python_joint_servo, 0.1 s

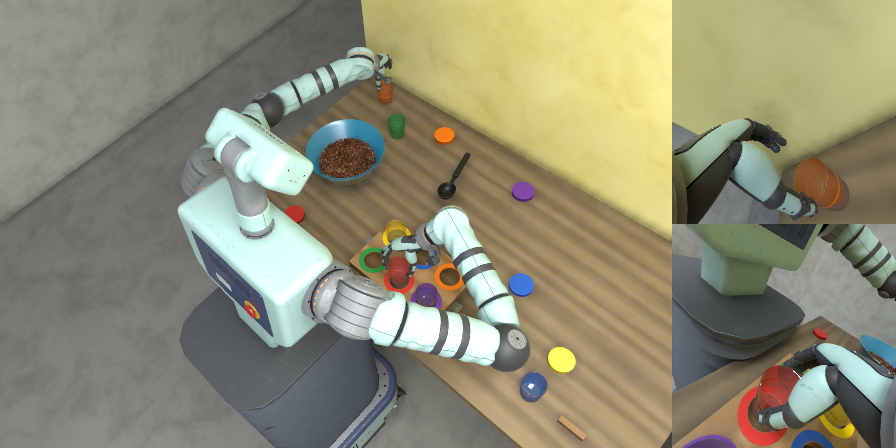R joints 43 61 -44 127 135 -95 -5, 269 -148 85, -36 -10 -93, -25 97 0, 46, tips 13 10 105, 18 68 106, 3 69 105. L joints 68 41 -44 55 50 -70 71, 732 319 99, 16 7 -99, -92 -36 -17, 70, tips 12 2 104, 18 -80 105, 3 -81 105. Torso joints 238. Base. Camera -177 -607 1292, 30 46 -83, 70 -70 -13
right.servo_j([0.746, 1.063, -0.761, 2.209, 2.362, -1.656, -0.082])
right.gripper.move(0.046)
right.move_thumb(0.013, 0.010, 0.105)
right.move_index(0.018, 0.068, 0.106)
right.move_middle(0.003, 0.069, 0.105)
left.servo_j([1.190, 0.718, -0.769, 0.965, 0.867, -1.229, 1.240])
left.gripper.move(0.070)
left.move_thumb(0.012, 0.002, 0.104)
left.move_index(0.018, -0.080, 0.105)
left.move_middle(0.003, -0.081, 0.105)
torso.move(0.238)
base.move(0.000, 0.000, 0.000)

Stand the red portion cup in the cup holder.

right.servo_j([0.715, 1.044, -0.776, 2.188, 2.320, -1.651, -0.111])
right.gripper.move(0.030)
right.move_thumb(0.012, 0.014, 0.105)
right.move_index(0.018, 0.065, 0.105)
right.move_middle(0.003, 0.067, 0.105)
left.move_index(0.018, -0.081, 0.105)
